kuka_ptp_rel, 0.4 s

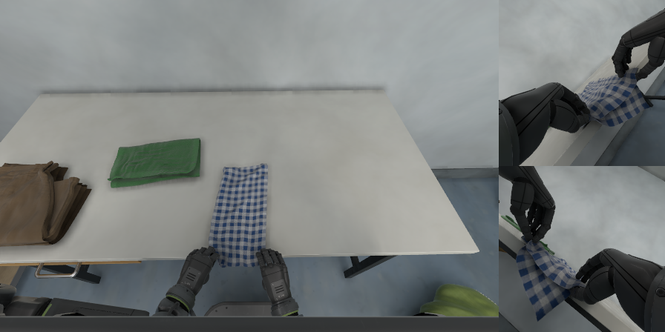R joints 3 34 -90 100 -94 -73 117, 276 -31 807, 74 26 -61, 60 15 79, 15, tips 13 25 104, 17 53 105, 3 54 105, -11 52 102, -23 54 92. L joints 20 51 -106 120 -69 -68 108, 273 96 818, 52 -22 -83, -76 32 -56, 0, tips 13 -38 102, 19 -47 105, 3 -47 105, -11 -42 102, -24 -44 92. Torso joints 794. Base. Head 0 54. Camera 124 0 1454, 58 0 -81, 0 -100 0

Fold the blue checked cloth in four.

R: PTP_REL {A1 -3.07, A2 -0.01, A3 3.33, A4 -0.06, A5 -2.35, A6 2.01, A7 0.34}
R: GRIP(3.1)
R: SET_thumb({thumb_x 0.2, thumb_y 4.9, thumb_z 0.0})
R: SET_index({index_x 0.0, index_y -5.2, index_z 0.2})
R: SET_middle({middle_x 0.0, middle_y -5.8, middle_z 0.1})
R: SET_ring({ring_x 0.0, ring_y -4.1, ring_z 0.1})
R: SET_little({little_x -0.1, little_y -3.8, little_z 0.0})
